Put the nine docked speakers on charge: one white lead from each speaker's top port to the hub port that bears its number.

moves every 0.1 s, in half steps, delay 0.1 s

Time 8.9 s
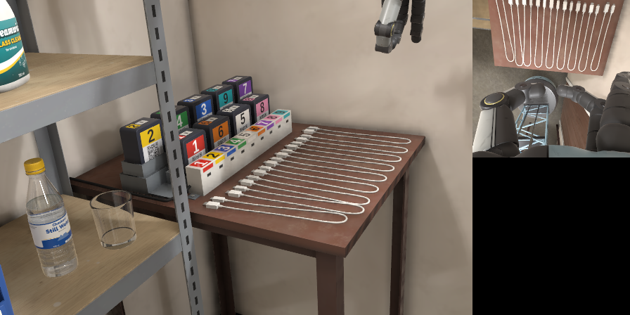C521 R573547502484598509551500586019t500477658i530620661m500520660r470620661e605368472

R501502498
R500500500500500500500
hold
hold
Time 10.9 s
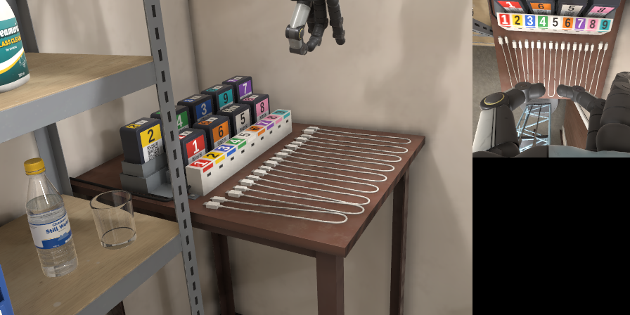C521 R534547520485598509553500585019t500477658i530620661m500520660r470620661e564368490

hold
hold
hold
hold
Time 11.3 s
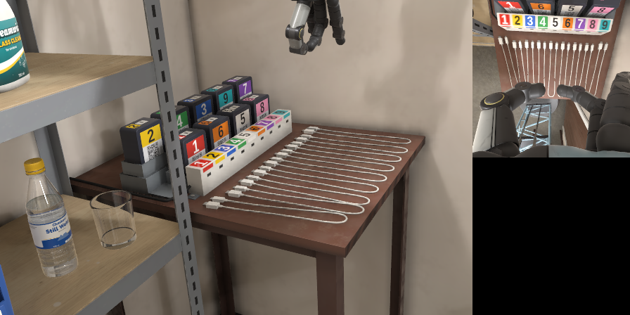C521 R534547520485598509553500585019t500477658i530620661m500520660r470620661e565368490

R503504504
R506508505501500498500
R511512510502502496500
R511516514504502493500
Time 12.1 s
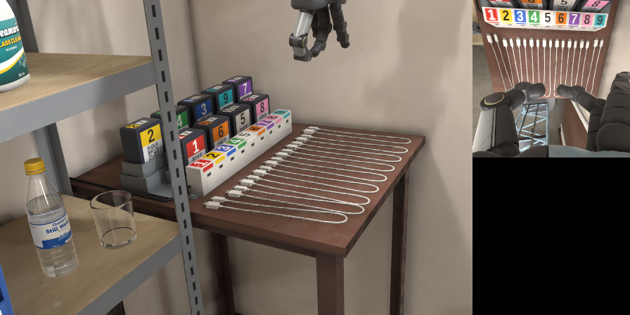C521 R538552525491599513555494583019t500478658i530620661m500520660r470620661e560373493

R522534533511504492500e482532522
R522536540513504491500e475536519
R523542543513504491500e472542520
R520540546514502494500e471544519
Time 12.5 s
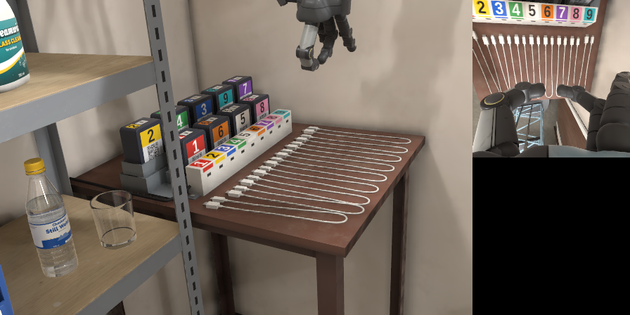C521 R542558531496598519556487582019t500478658i530620661m500520660r470620661e557378496

R516540544513502496500e471544519
R516542544515502496500e469548518
R511544546516502499500e469552518
R507544544516500499500e469552518
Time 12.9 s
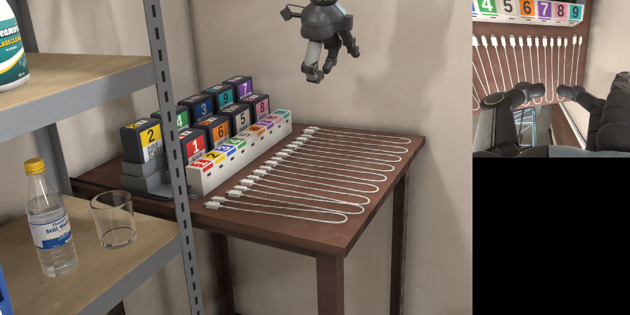C521 R545566541500596528557477579019t500478658i530620661m500520660r470620661e552387500

R502544541514500503500e470554516
R498544539515498505500e469556513
R496544536514496507500e468556511
R489544530512496508500e471556513
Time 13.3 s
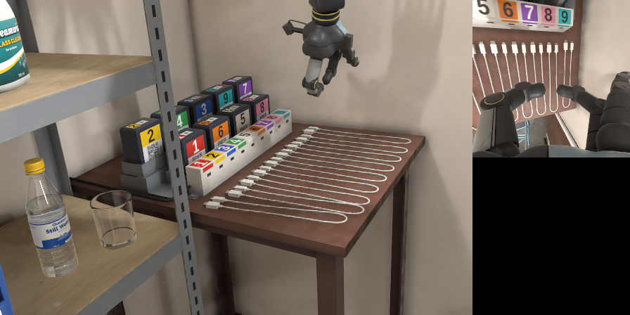C521 R546577551498592538557470577019t500478658i530620661m500520660r470620661e544401504

R488546525508496511500e472556511
R486546520507496513500e473554509
R485544513505494512500e476556508
R483542507503494513500e477554506
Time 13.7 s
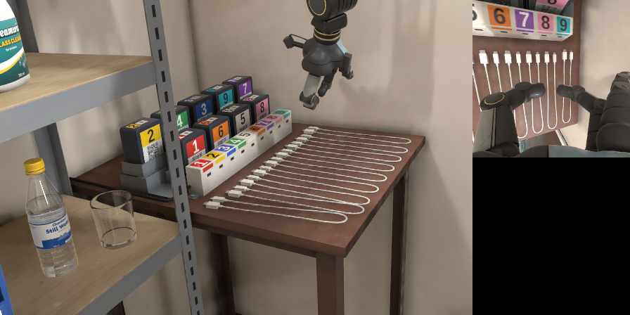C521 R543586556490590543557470577019t500478658i530620661m500520660r470620661e539412506

R483542503500494513500e478550505
R485542499498494513500e481550506
R487540494496494512500e484548505
R487536491496494512500e487544504
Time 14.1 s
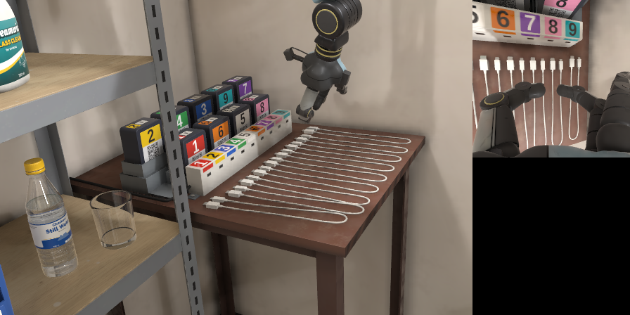C521 R539594556481589542556475579019t500478658i530620661m500520660r470620661e535422507

R488532487495494511500e485538499
R489530486493496510500e488536501
R491526487494496508500e489530499
R493522487495496506500e493526501
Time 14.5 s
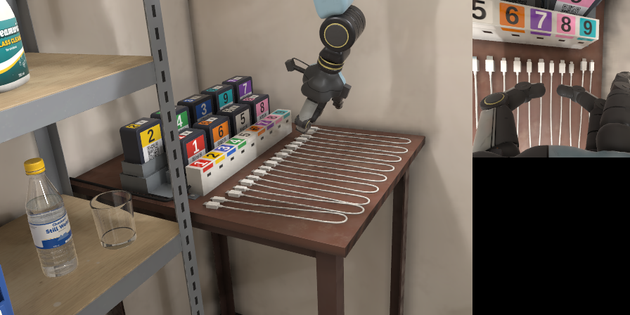C521 R537600554474589538554481582019t500478658i530620661m500520660r470620661e533428507

R496516489496498504500e494520499
R497512492496498504500e498514504
R498510495
R499504497
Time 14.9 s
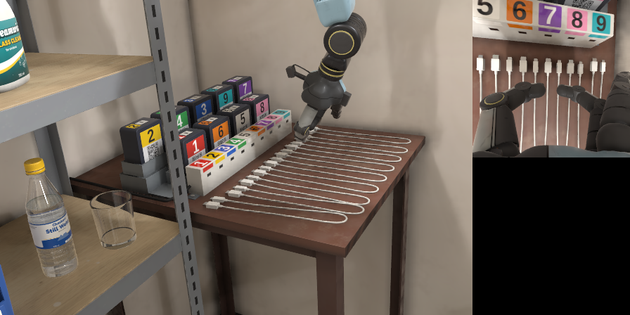C521 R536604552470589534553486583019t500478658i530620661m500520660r470620661e531432507

hold
hold
R500500500
hold
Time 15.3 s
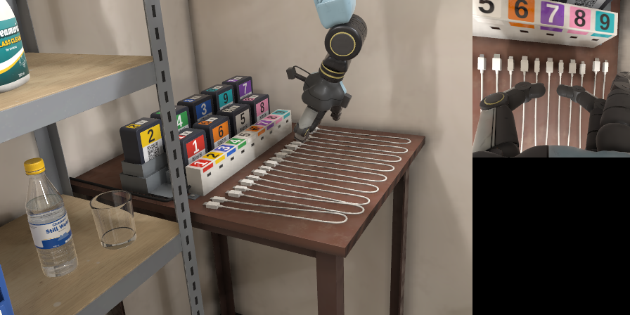C521 R535605551470589533553487584019t500478658i530620661m500520660r470620661e531432508

R499502502
R490516506
R480534513500498500500
R477544515
R482542513e496542504
